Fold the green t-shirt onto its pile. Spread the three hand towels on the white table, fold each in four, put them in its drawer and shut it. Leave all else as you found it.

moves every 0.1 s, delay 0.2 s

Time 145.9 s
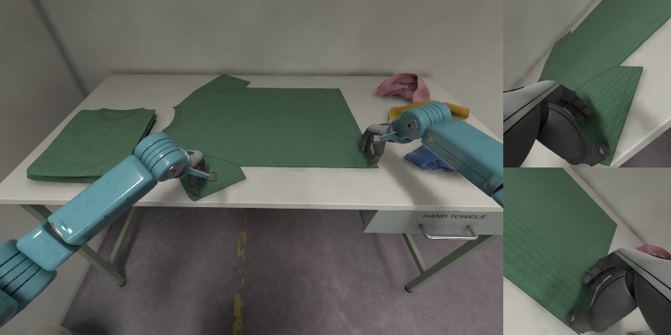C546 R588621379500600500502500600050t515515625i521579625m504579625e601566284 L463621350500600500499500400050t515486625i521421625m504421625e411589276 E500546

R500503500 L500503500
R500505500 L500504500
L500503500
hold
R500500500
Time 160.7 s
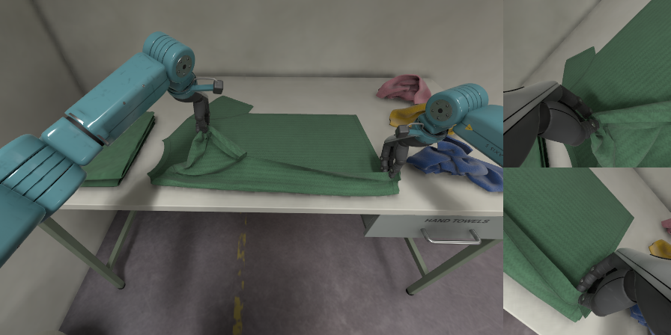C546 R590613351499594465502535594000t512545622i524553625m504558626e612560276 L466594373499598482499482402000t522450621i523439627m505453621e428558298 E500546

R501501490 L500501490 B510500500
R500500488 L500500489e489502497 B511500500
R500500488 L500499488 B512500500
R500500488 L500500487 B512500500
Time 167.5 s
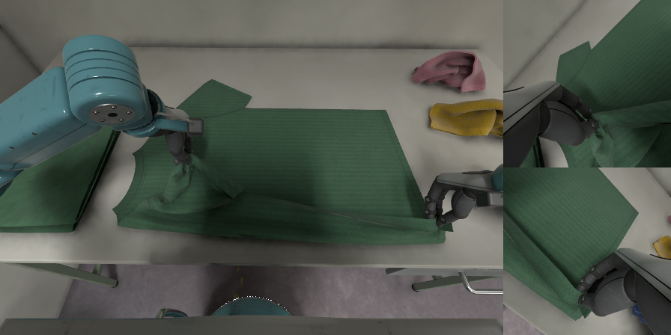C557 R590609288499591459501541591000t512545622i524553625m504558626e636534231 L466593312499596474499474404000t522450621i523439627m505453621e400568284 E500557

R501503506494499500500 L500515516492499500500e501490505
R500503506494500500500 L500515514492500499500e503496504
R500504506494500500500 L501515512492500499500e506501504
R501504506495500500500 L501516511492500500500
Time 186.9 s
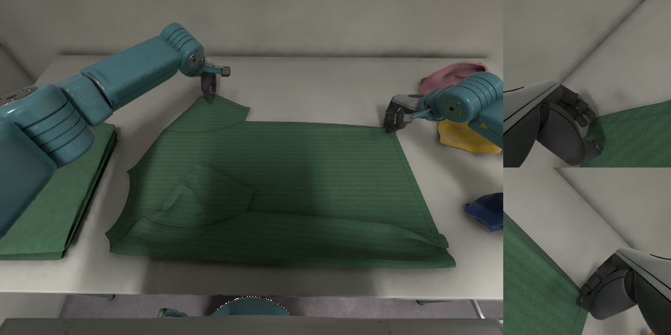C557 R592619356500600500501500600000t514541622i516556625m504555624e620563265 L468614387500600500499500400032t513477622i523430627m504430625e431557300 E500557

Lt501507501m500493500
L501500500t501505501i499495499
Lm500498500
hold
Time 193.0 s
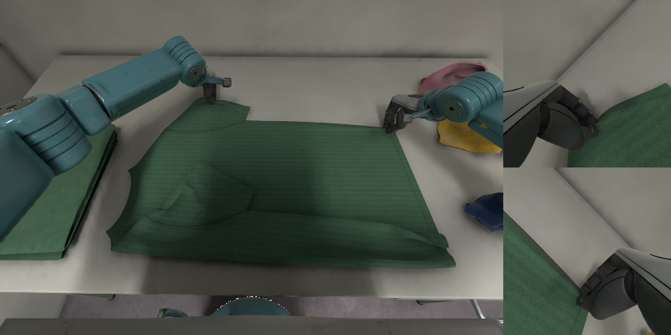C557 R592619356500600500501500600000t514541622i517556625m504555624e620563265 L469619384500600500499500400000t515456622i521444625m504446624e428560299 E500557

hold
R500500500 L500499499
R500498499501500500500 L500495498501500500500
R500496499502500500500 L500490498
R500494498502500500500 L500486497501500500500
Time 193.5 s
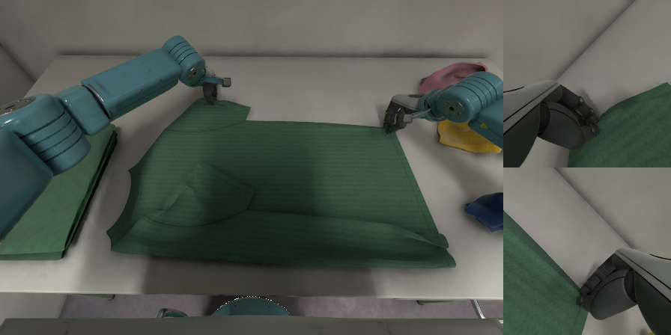C557 R592619356500600500501500600000t514541622i517556625m504555624e620563265 L469619383500600500499500400000t517457622i524444625m504446624e428560299 E500557

R500493498502500500500 L500484497501500500500
R500493497502500500500 L500483496502500500500e490492501
R500493497502500500500 L500482495e489491500
R500492497502500500500 L500481494501500500500e489492500
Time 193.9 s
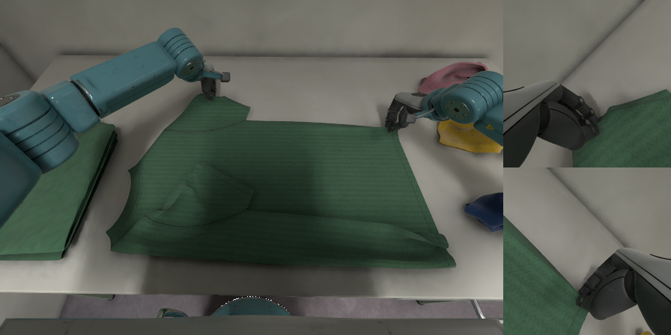C557 R592616356500600503501497600000t514541622i517556625m504555624e622562264 L469613382500600502499502400000t517457622i524444625m504446624e424559299 E500557

R500491497502500500500 L500480492501500500500e489493499
R500491495502500500500 L500478490502500500500e486492498
R500489494503500500500 L500475487
R500489493503500500500 L499475484501500500500
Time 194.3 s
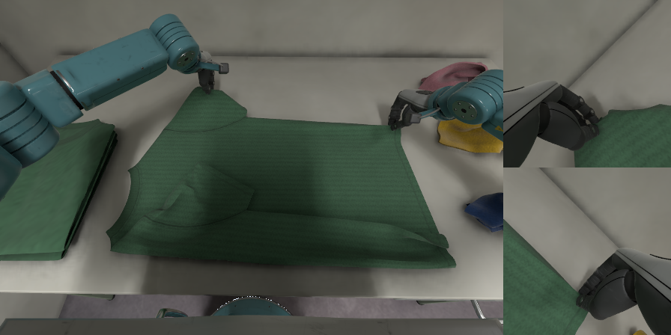C557 R592613354500600506501494600000t514541622i517556625m504555624e623561261 L469606380500600504499504400000t517457622i524444625m504446624e420556298 E500557

R500489493502500500500 L499474482502500500500
R500491492502500500500 L500477480502500500500
R500492491502500500500 L500480480
R500493491502500500500 L500484479501500500500
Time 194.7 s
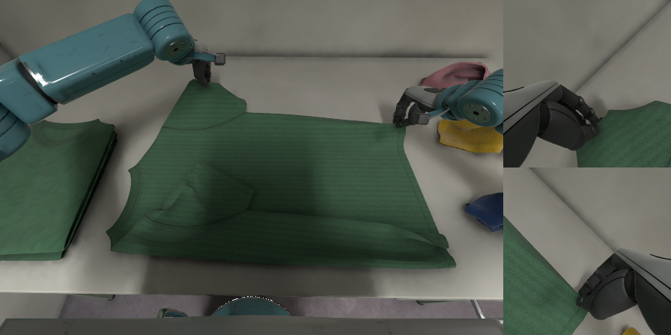C557 R592608351500599510501490599000t514541622i517556625m504555624e626558258 L468594372500600508499508400000t517456622i524444625m504446624e413552297 E500557

R500494490502500500500 L500486478
R500495489502500500500 L500488476501500500500
R500495488502500500500 L500488474501500500500
R500496488502500500500 L499489472501500500500e487494494
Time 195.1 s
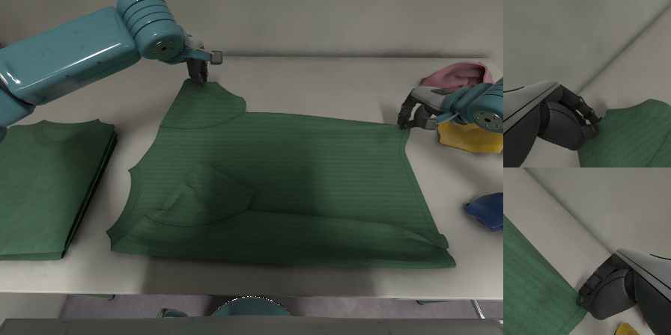C557 R592605347501599513501487599000t514541622i517556625m504555624e628556254 L468587363500600510499510400000t517456622i524444625m504446624e407551295 E500557

R500496487502500500500 L499490472
R500497487502500500500 L499491472500500500500
R500497488502500500500 L500493474501500500500
R500497489502499500500 L500494476
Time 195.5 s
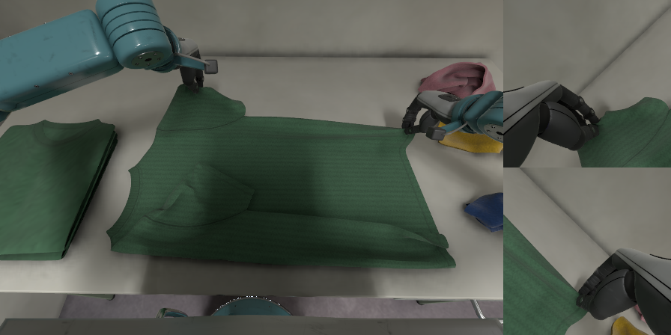C557 R592603342501599517501483599000t514541622i517556625m504555624e631553249 L468582352500599512499512401000t517456622i524444625m504446624e402549292 E500557

R500497491502499500500 L500494480
R499498493502500500500 L500495484500500500500
R500499495 L500497489501500500500
hold
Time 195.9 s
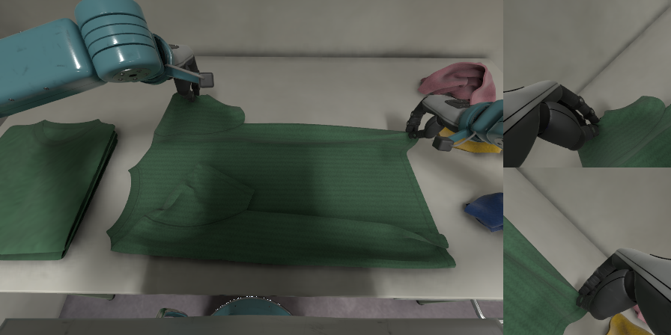C557 R592602338500598520501480598000t514541622i517556625m504555624e633549245 L468579342500599513499513401000t517456622i524444625m504446624e399549290 E500557

hold
hold
hold
hold
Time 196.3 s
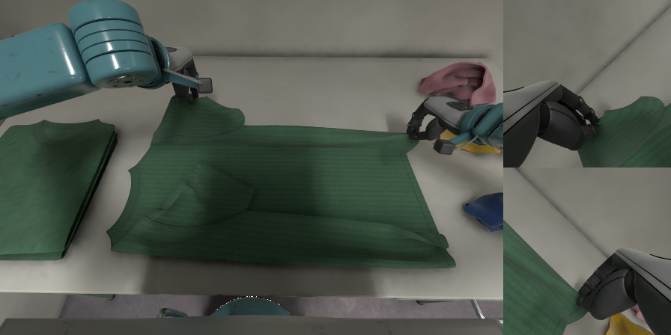C557 R592602337501598521501479598000t514541622i517556625m504555624e633548244 L468579340500599514499514401000t517456622i524444625m504446624e398549290 E500557

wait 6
R500500501 L500500501 B499500500
R500500502 L500500502 B498500500
R500500504 L500499504 B496500500
R500500506 L500499506 B494500500
R500500508 L501500508 B492500500
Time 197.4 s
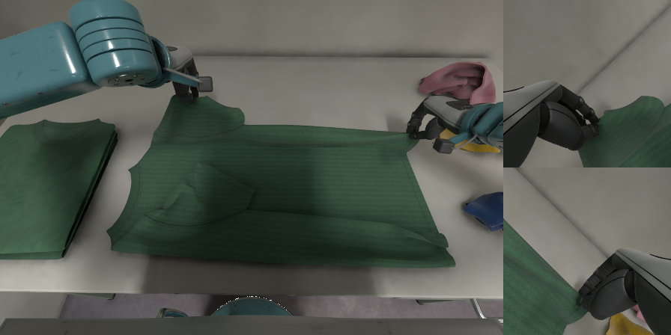C557 R592602338501598520501480598000t514541622i517556625m504555624e633548244 L468579341500599514499514401000t517456622i524444625m504446624e398549290 E500557

R500500509 L500500509 B490500500
R500500511 L500500511 B489500500
R500499513501500500500 L500500512 B488500500
R500499514 L500500514e503496503 B487500500
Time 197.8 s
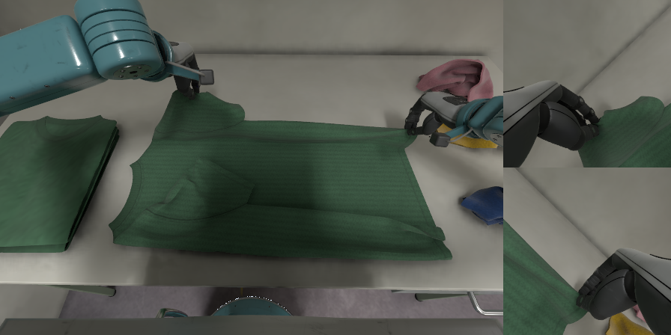C557 R592602341500598520501480598000t514541622i517556625m504555624e632551247 L468579344500599514499514401000t517456622i524444625m504446624e399549291 E500557

R500500515 L500500515 B485500500
R500500515 L500499515 B485500500
R501500516 L500499516 B484500500
R500500517 L500500517 B484500500
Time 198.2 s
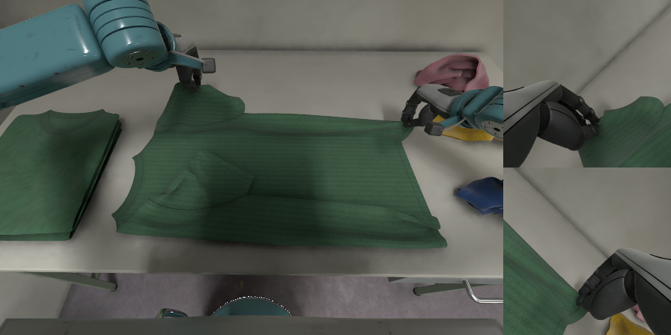C557 R592602347500598521501479598000t514541622i517556625m504555624e630554251 L468579350500599514499514401000t517456622i524444625m504446624e400547293 E500557

R500500516 L500501516 B484500500
R500500515 L500500515 B485500500
R500500515 L500500515 B485500500
R500500515 L500500515 B486500500
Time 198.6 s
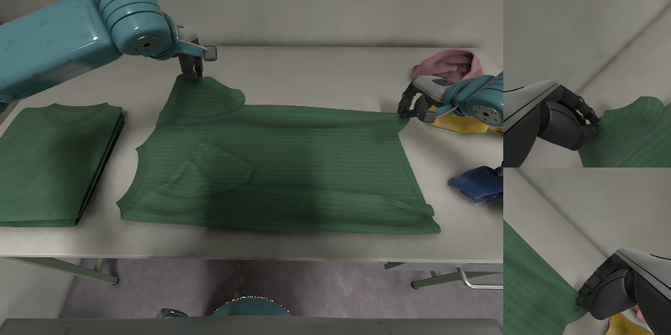C557 R592602354500598521501479598000t514541622i517556625m504555624e627557257 L468579357500599514499514401000t517456622i524444625m504446624e403547294 E500557

R500500513 L500500513 B487500500
R500500512 L500500512 B488500500
R500500511 L500500511 B489500501
R500500509 L500500509 B491500501
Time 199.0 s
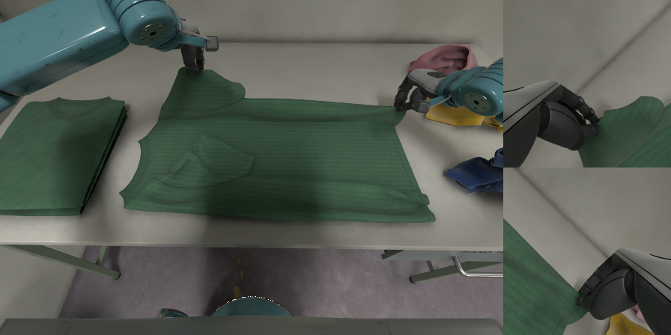C557 R592602360500598521501479598000t514541622i517556625m504555624e625559261 L468579363500599514499514401000t517456622i524444625m504446624e405547295 E500557

R500500508 L500500507 B493500500
R500500506 L500500506 B495500499
R500500504 L500500504 B497500500
hold
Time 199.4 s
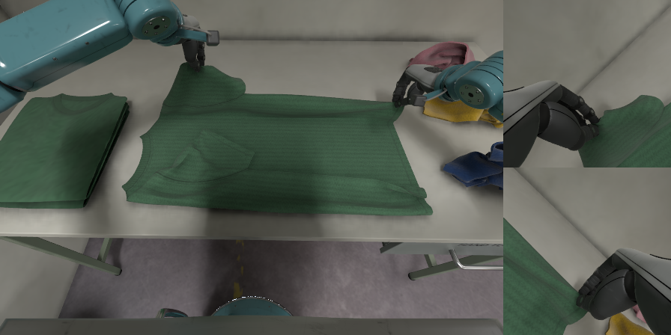C557 R592602364500598521501479598000t514541622i517556625m504555624e623560264 L468579367500599514499514401000t517456622i524444625m504446624e407547296 E500557

hold
hold
hold
hold
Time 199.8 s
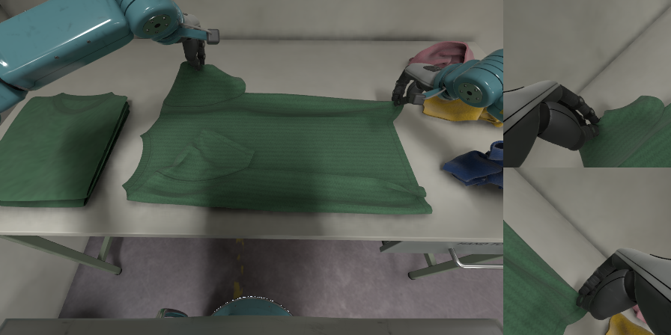C557 R592602365500598521501479598000t514541622i517556625m504555624e622560264 L468579368500599514499514401000t517456622i524444625m504446624e407547296 E500557

L500500500
R500501499 L500501497501500500500
R500501496502500500500 L500503490502500500500
R500502492503500500500 L500505484502500500500
R500502490503500500500 L500506480502500500500
R500503490502500500500 L499506477502500500500
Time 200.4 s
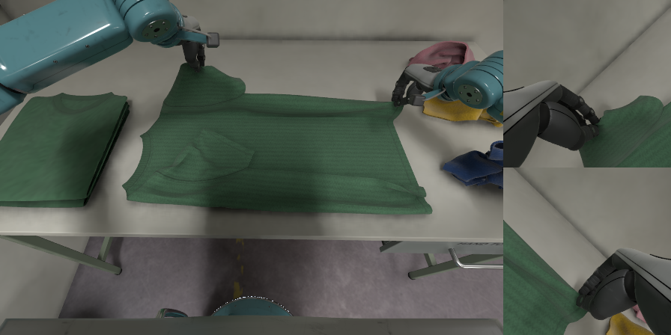C557 R592602364500598522501478598000t514541622i517556625m504555624e623560263 L468579366500599515499515401000t517456622i524444625m504446624e406548295 E500557

R500503489502500500500 L499507475503500500500
R500503488503500500500 L500508474503500500500
R500503488503500500500 L500509474502500500500
R500504489502500500500 L500510474502500500500e491505493
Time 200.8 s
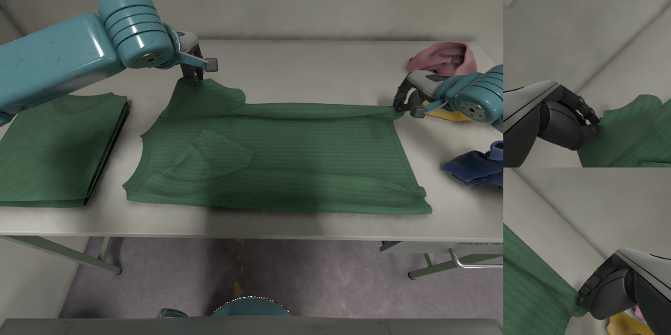C557 R592603360501597526501474597000t514541622i517556625m504555624e625560259 L468582357500598519499519402000t517456622i524444625m504446624e402551292 E500557

R500505489502500500500 L499511475502500500500e491505493
R499505490503500500500 L500512477502500500500e493507493
R500505490503500500500 L500513478503500500500
R500506490504500500500 L500516479504500500500
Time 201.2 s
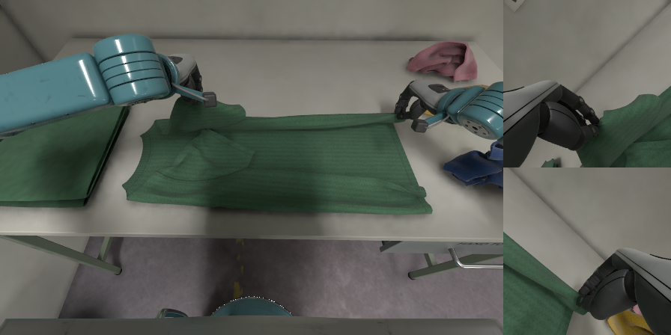C557 R592604356501596529501471596000t514541622i517556625m504555624e627559254 L468585347500597523499523403000t517456622i524444625m504446624e397554288 E500557

R500507491504500500500 L499520480504500500500
R496507493505499500500e499512489 L499522481504500500500
R496507493505499501500e493529483 L500523481504500500500
R497508493505499501500e486543478 L500523482504500500500
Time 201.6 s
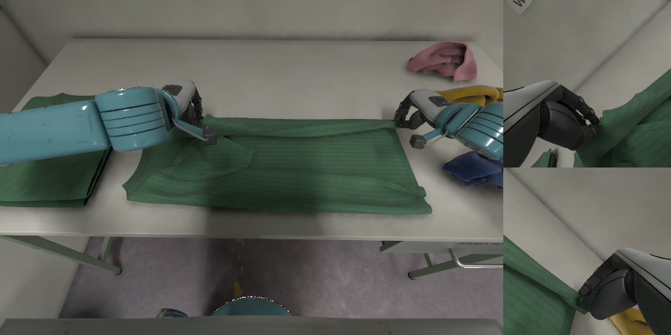C557 R592607352501594534501466594000t514541622i517556625m504555624e629559250 L468592338500596528499528404000t517456622i524444625m504446624e395559285 E500557

R501508493505500500500e478551475 L500522484505500500500
R503509493505501499500e472551474 L500521486505500500500
R504509493505501499500e470546476 L500521488504500500500
R503508494505501499500e471537480 L500519489504500500500
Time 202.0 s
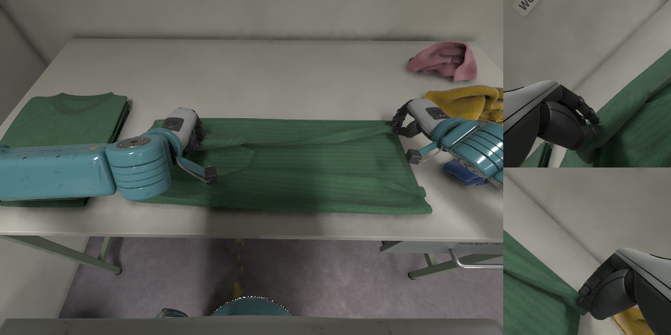C557 R590610349499591542500458591000t514541622i517556625m504555624e624575241 L468602330501594535499535406000t517456622i525444625m504446624e394566281 E500557

R501508495505501500500e473529484 L500517491504500500500
R501505497505501500500e480519488 L499511494503500500500
Re490509494
L500501500
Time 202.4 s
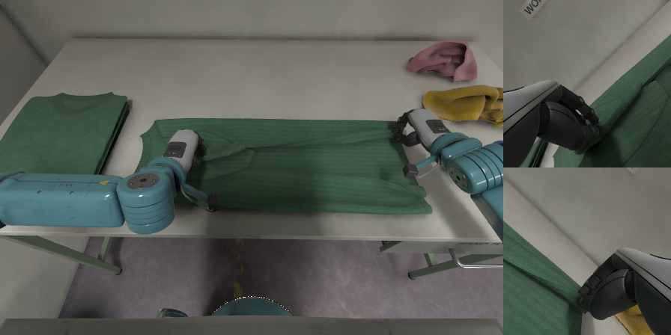C557 R591613346500588547500453588000t514541622i517556625m504555624e612591232 L468609326501592540499540408000t517456622i525444625m504446624e394571277 E500557

hold
hold
L500500500501500500500
hold
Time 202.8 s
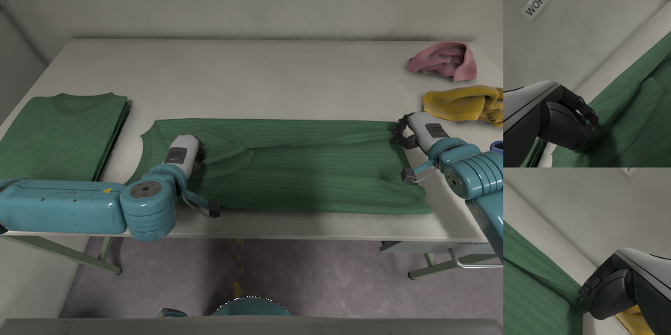C557 R592614346500587550501450587000t514541622i517556625m504555624e609593231 L468612325501591542499542409000t517456622i525444625m504446624e394572276 E500557

hold
R500499500498500500500t505525488 L500499500498500500500t502477489i495518492m500507497
R500499500495500500500t503515494i503486494m500496498 L500499501496500500500t500487494i496511495m500503498
R500499501494500500500t502500500i503497498m500503500 L500498502495500500500t499503501i498501499m500497501
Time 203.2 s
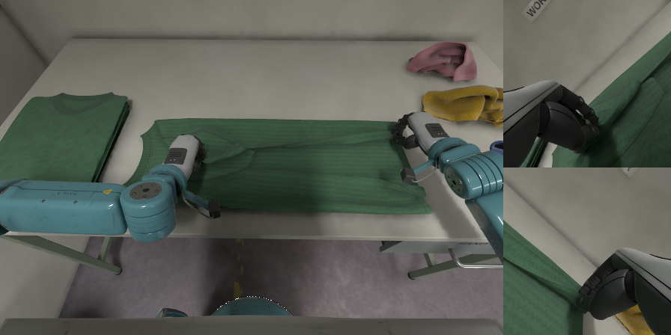C557 R592614346500587550501450587000t514541622i517556625m504555624e609593231 L468612325501591542499542409000t517456622i524444625m504446624e394572276 E500557

R500499502494500500500t501493502i503503500m500504501 L500499502495500500500t500509502i501498500m500495501
R500498502494500500500t501488502i503508501m500508501 L500498502495500500500t499515502i500493500m500491501
R500498501494500500500t500490502i503507501m500504501 L500498502495500500500t500510502i500496501m500495501
R500498501494500500500t500491500i501508500m500507500 L500499502495500501500t500509501i500493501m500493501
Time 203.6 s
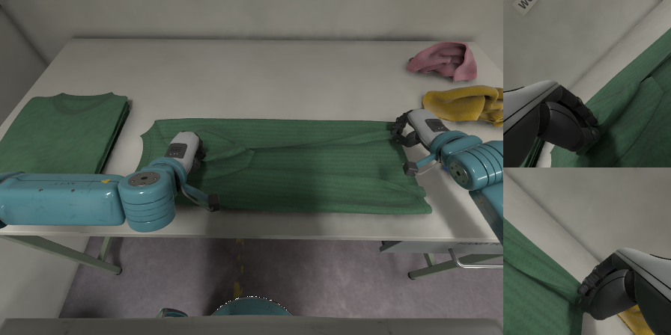C557 R592614346500591542501458591005t515538624i520557624m504558625e612591234 L468611325501593536499536407004t515461623i521442625m504442625e394571277 E500557

R500498502495500500500t500498500i500502500m500502500 L500499502496500501500t500502500i500498500m500498500
R500499502495500500500t500495500i499506500m500506500 L500498502496500500500t500506500i500493500m500493500
R500499502494499500500t500498500i500502500m500502500 L500499502495500500500t500501500i500499500m500499500
R500499503492499500500t500494500i500506500m500507500e507489514 L500500503493500500500t500505500i500494500m500495500e500492506
